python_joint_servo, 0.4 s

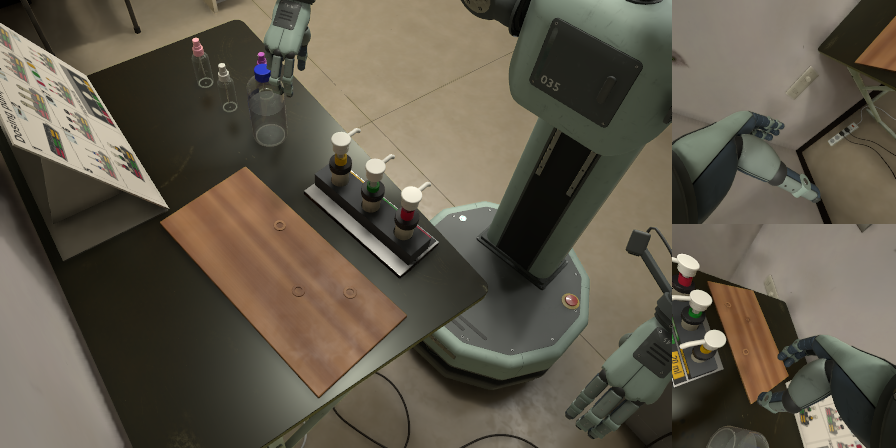R joints 168 76 40 121 70 -15 -69, 421 -326 239, 0 -2 -100, 91 42 -1, 50, tips 13 8 104, 20 70 106, 5 71 105, -8 34 55. L joints 151 55 43 119 60 1 -32, 486 281 216, 0 0 -100, -100 0 0, 81, tips 13 10 103, 18 -89 104, 3 -89 105, -11 -90 102. Torso joints 632. Base. Camera 845 209 827, -39 -40 -83, -73 69 1
right.servo_j([2.936, 1.335, 0.702, 2.108, 1.224, -0.262, -1.200])
right.gripper.move(0.050)
right.move_thumb(0.013, 0.008, 0.104)
right.move_index(0.020, 0.070, 0.106)
right.move_middle(0.005, 0.071, 0.105)
right.move_ring(-0.008, 0.034, 0.055)
left.servo_j([2.634, 0.961, 0.749, 2.083, 1.046, 0.016, -0.551])
left.gripper.move(0.081)
left.move_thumb(0.013, 0.010, 0.103)
left.move_index(0.018, -0.089, 0.104)
left.move_middle(0.003, -0.089, 0.105)
left.move_ring(-0.011, -0.090, 0.102)
torso.move(0.632)
base.move(0.000, 0.000, 0.000)

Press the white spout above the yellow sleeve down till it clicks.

finish()
